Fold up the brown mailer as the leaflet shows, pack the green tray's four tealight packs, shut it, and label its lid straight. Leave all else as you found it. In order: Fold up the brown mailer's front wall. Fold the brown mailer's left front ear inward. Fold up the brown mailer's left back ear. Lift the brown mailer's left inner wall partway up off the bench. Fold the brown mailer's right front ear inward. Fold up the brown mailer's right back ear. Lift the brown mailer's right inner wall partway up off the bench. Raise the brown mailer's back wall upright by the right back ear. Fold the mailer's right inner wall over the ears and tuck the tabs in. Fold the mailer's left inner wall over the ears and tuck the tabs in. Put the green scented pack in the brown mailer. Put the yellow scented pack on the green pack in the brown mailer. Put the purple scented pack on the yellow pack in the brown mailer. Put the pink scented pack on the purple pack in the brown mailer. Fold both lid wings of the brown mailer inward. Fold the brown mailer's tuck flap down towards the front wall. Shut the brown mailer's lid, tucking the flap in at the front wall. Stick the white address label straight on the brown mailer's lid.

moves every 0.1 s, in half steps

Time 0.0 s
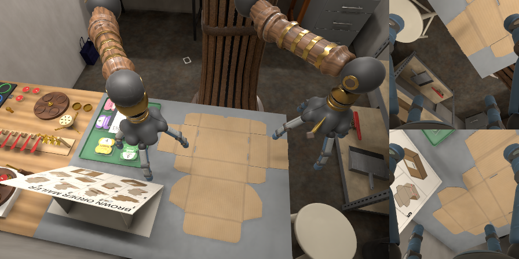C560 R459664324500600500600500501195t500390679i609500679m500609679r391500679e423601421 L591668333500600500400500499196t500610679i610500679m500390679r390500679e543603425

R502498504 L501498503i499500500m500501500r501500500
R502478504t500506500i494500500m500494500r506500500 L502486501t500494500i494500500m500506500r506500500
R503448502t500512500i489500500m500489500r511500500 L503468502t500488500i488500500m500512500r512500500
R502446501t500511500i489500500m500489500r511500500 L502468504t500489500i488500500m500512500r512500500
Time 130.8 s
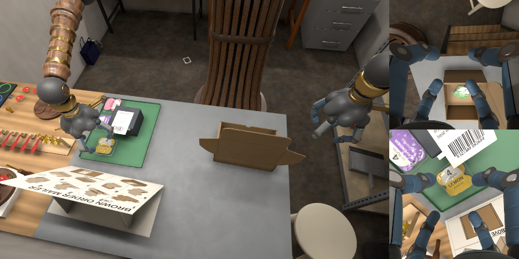C560 R392693349500600500500500400088t500447679i553499679m500554679r447500679e395602452 L610671340500600500554500416071t500545679i545500679m500455679r455499679e691563394

hold
hold
R503498502
hold
R503498502
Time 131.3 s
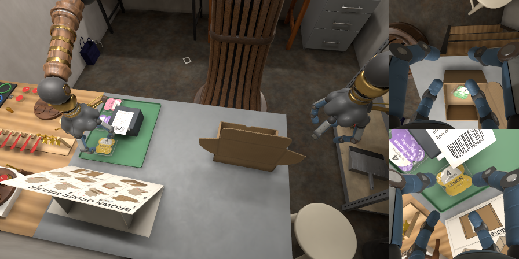C560 R392693349500600500500500400088t500447679i553499679m500554679r447500679e395602452 L610671340500600500554500416071t500545679i545500679m500455679r455499679e691563394

hold
hold
hold
R503532502
R506566501
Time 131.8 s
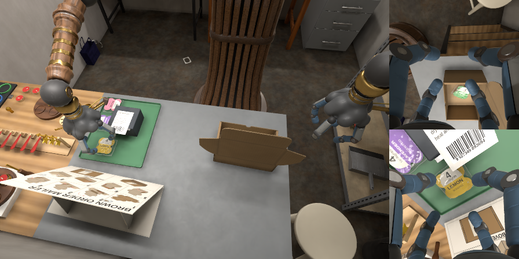C560 R393698349500600500500500400088t500447679i553499679m500554679r447500679e395604451 L610671340500600500554500416071t500545679i545500679m500455679r455499679e691563394

R507580499e522540481
R504572500e522534481
R502556504e519528483
R502540504
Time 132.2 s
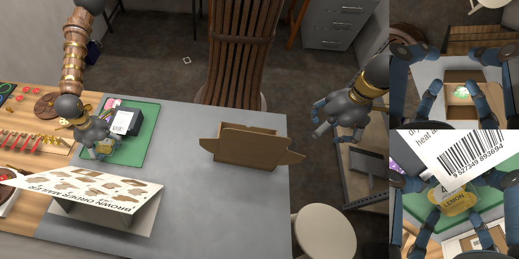C560 R393713348500600500500500400088t500447679i553499679m500554679r447500679e399611449 L610671339500600500554500416071t500545679i545500679m500455679r455499679e691563394

R501518503
hold
Rr499500500
Ri501501500
Rt500504500i497501500m500498500r503500500
Rt500509500i492501500m500492500r509500500
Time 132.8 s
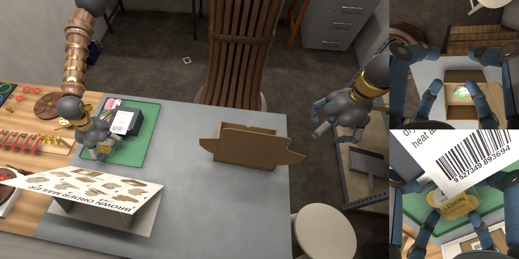C560 R393715348500600500500500400087t500447679i553500679m500554679r447500679e400613449 L610671340500600500554500416071t500545679i545500679m500455679r455499679e691563394

Rt500513500i488500500m500489500r512500500
Rt500506500i489500500m500489500r512500500
Rt500502499i497499499m500499500r503500499
Rt500505497i492500496m500494497r508499496
